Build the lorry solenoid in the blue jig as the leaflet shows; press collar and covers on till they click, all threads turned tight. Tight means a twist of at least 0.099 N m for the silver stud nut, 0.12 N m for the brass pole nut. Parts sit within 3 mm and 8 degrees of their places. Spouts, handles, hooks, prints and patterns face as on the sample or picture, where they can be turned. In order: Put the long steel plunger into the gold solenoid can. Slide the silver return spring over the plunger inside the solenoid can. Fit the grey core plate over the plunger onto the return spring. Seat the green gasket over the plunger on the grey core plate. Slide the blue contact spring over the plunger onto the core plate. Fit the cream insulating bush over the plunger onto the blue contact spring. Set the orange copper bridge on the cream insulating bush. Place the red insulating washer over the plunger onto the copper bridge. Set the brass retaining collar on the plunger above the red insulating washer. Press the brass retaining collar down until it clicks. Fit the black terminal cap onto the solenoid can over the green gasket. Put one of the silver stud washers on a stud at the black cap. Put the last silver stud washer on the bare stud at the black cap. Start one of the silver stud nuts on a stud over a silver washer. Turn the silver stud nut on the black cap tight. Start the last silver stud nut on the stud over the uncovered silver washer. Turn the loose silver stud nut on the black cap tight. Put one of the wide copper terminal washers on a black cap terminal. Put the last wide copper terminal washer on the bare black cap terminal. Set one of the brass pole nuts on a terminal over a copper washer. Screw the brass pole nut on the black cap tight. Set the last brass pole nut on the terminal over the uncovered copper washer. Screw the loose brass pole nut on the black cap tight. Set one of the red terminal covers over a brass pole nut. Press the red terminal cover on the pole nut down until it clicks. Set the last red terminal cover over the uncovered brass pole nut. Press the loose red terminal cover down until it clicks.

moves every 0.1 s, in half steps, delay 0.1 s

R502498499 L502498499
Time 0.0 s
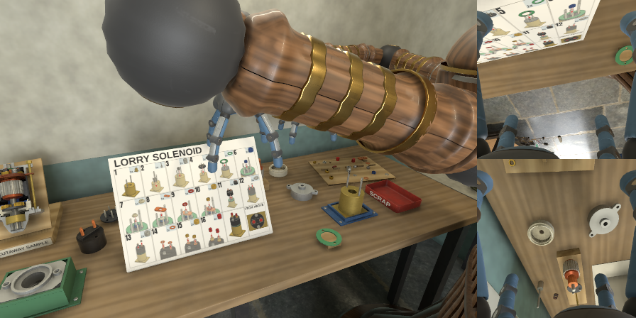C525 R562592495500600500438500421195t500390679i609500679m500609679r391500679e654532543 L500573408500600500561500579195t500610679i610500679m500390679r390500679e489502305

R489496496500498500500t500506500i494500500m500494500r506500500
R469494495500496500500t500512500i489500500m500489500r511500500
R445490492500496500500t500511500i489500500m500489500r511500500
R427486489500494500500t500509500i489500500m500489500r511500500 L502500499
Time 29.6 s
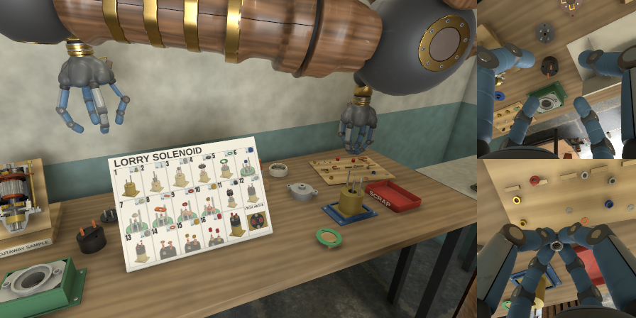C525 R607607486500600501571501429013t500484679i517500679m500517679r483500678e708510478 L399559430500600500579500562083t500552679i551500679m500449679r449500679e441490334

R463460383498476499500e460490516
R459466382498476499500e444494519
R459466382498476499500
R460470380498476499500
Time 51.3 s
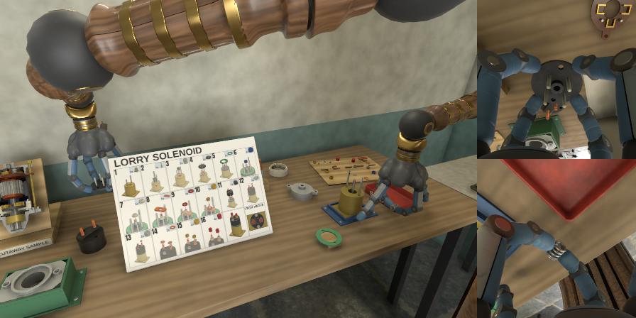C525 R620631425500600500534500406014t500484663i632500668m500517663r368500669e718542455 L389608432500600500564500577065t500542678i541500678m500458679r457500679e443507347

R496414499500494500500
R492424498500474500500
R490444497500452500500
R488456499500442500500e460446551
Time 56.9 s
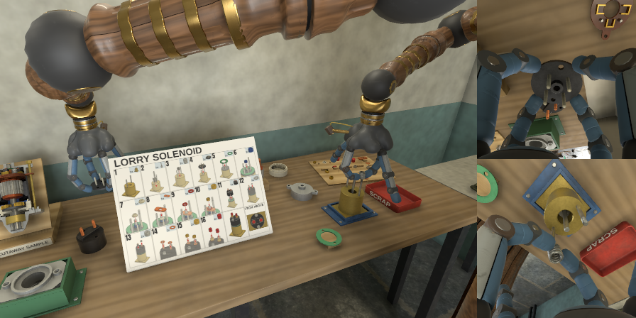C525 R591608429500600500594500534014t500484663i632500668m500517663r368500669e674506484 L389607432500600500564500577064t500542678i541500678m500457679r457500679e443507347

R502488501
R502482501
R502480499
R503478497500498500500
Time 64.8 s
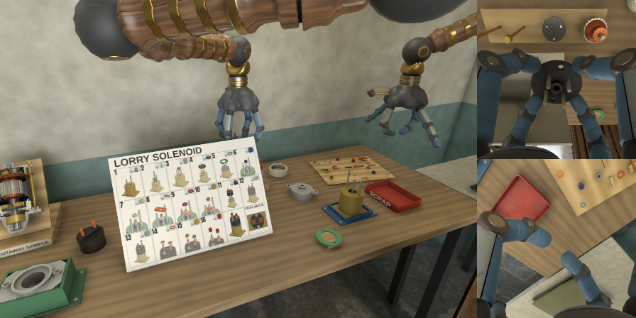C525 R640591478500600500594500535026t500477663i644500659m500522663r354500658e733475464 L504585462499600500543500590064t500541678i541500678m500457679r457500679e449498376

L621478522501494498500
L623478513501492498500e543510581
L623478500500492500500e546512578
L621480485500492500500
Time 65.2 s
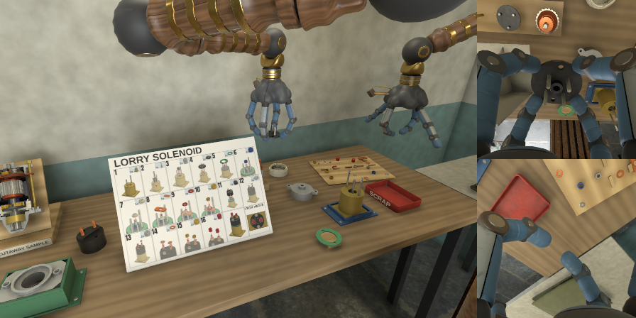C525 R640591478500600500594500535026t500477663i644500659m500522663r354500658e733475464 L531581465499600500537501593064t500541678i541500678m500457679r457500679e457499393

L620480474501492498500
L616478459501494498500
L611480447501494498500
L604482436501492498500
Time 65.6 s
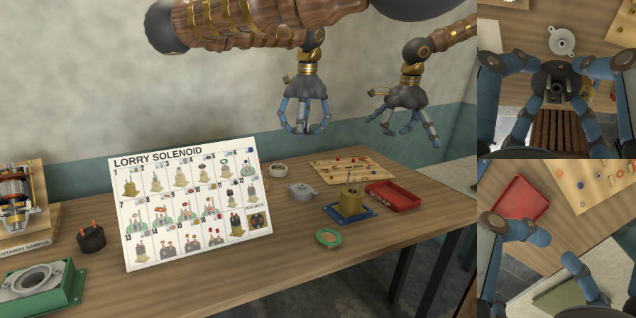C525 R640591478500600500594500535026t500477663i644500659m500522663r354500658e733475464 L557577458500600500532500595064t500541678i541500678m500457679r457500679e467500406

L600486427498492499500t499485494i481501492m500523491r524500491
L599496425498492499500e554522551
L598510428501494498500e559536548
L585538435501494498500e561542543
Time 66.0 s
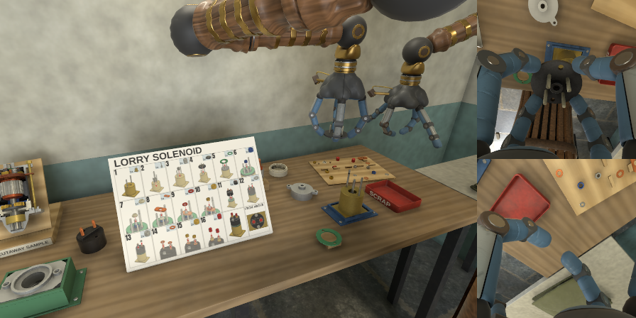C525 R641591478500600500594500535026t500477663i644500659m500522663r354500658e733475464 L579576443499600501526499596064t500541678i542500678m501457679r457500678e478504417

L571564443498494499500e553552532
L542576462
L518576482
L504560493
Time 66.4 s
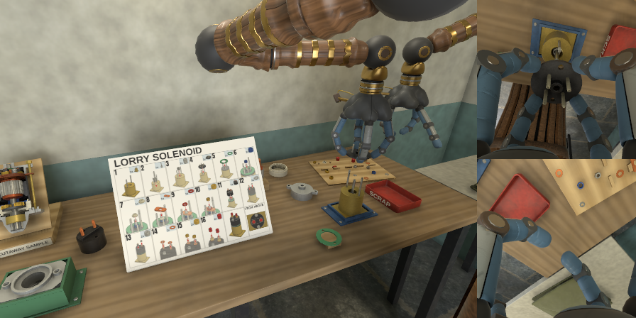C525 R641591478500600500594500535026t500477663i644500659m500522663r354500658e733475464 L589592435499600500524501597064t500541678i542500678m501457679r457499678e487514421

L499540498
L497518497t499485494i480499492m498523491r522501491
hold
hold
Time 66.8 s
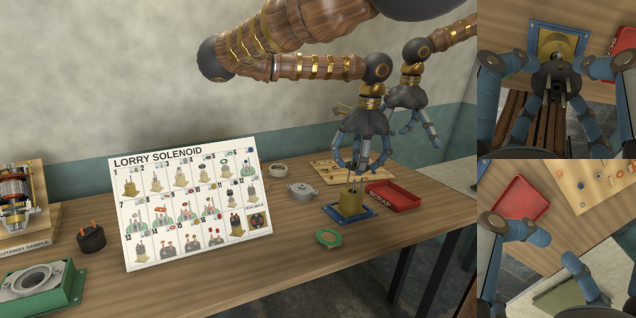C525 R640591478500600500594500535026t500477663i644500659m500522663r354500658e733475464 L589598434500600500524500597064t500541678i542500678m500457679r457500678e487517421

hold
hold
R497498497 L497498497
R495498496 L497500497
L497500497
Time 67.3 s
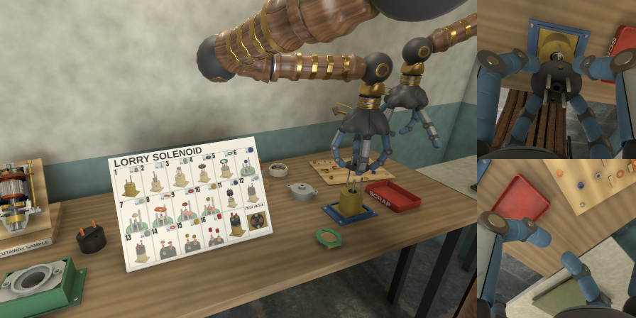C525 R640591477500600500594500535026t500477663i644500659m500522663r354500658e733475464 L589598434500600500524500597064t500541678i542500678m500457679r457500678e487517420

hold
hold
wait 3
L499500498
L499504498
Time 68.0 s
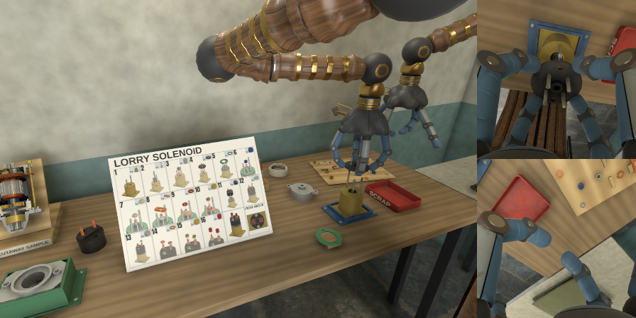C525 R640591477500600500594500535026t500477663i644500659m500522663r354500658e733475464 L589598434500600500524500597064t500541678i542500678m500457679r457500678e487517420

L501508498
L501510498
L499510498
L499508498
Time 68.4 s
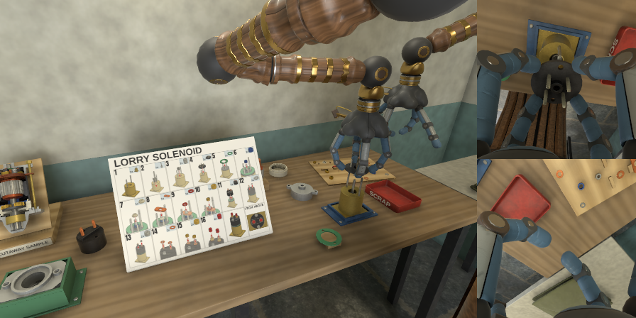C525 R640591477500600500594500535026t500477663i644500659m500522663r354500658e733475464 L589601435500600500524500597064t500541678i542500678m500457679r457500678e487519420

L499508498
L499510496
L499508496
L499504498
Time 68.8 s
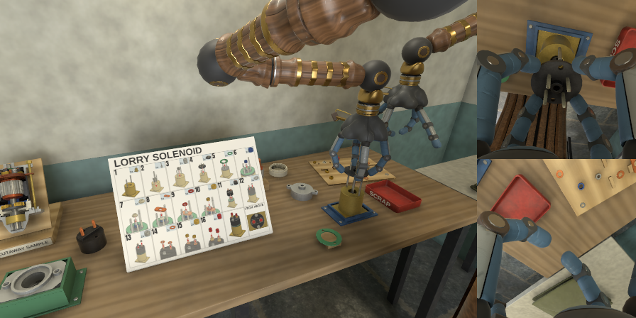C525 R640591477500600500594500535026t500477663i644500659m500522663r354500658e733475464 L589603434500600500524500597064t500541678i542500678m500457679r457500678e488520420

L499504498
L499504498t499485494i480501492r522500492
L499502498
L499502498
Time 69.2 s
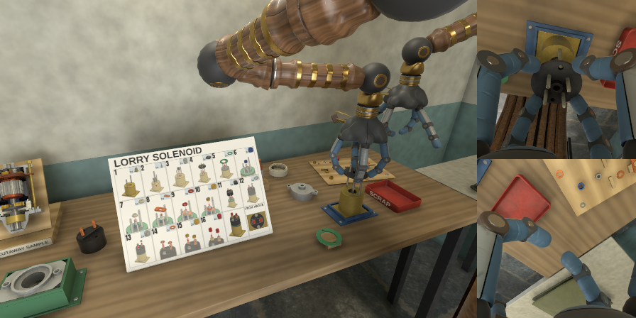C525 R640591477500600500594500535026t500477663i644500659m500522663r354500658e733475464 L589604434500600500524500597064t500541678i541500678m500457679r457500679e488520419

L499504498t499485494r523500491
L499506498
L499508498
L499510498
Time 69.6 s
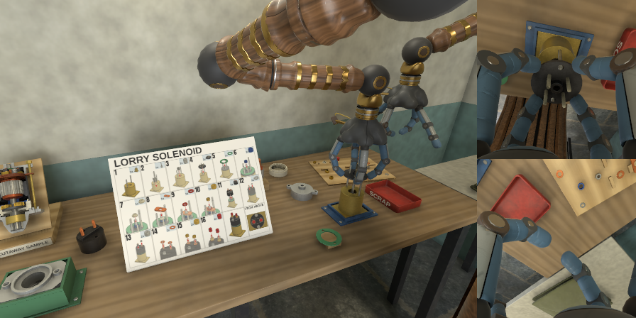C525 R640591477500600500594500535026t500477663i644500659m500522663r354500658e733475464 L589606434500600500524500597064t500541678i541500678m500457679r457500679e488521419

L499510498
L499510498
L499506498
hold
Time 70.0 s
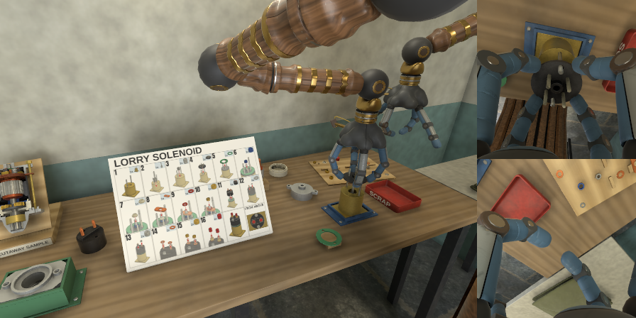C525 R640591477500600500594500535026t500477663i644500659m500522663r354500658e733475464 L589609435500600500524500597064t500541678i541500678m500457679r457500679e488522419

hold
L501508498
L501520496
L499526498
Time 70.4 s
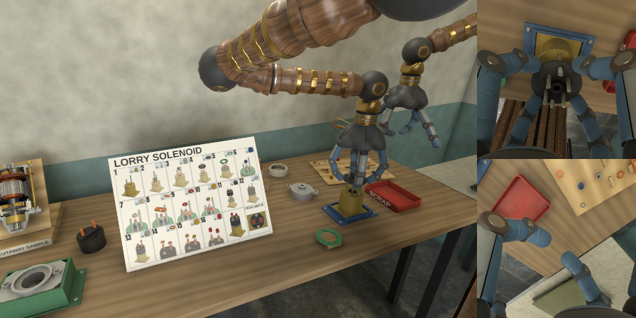C525 R640591477500600500594500535026t500477663i644500659m500522663r354500658e733475464 L589611434500600500524500597064t500541678i541500678m500457679r457500679e488524419

L499528498
L499526498
L499524498
L499520498
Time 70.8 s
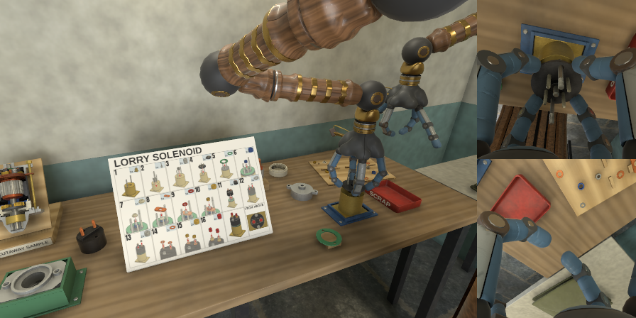C525 R640591477500600500594500535026t500477663i644500659m500522663r354500658e733475464 L589617435500600500524500597064t500541678i541500678m500457679r457500679e489526418

L499514498
L499508498
L499504498
hold
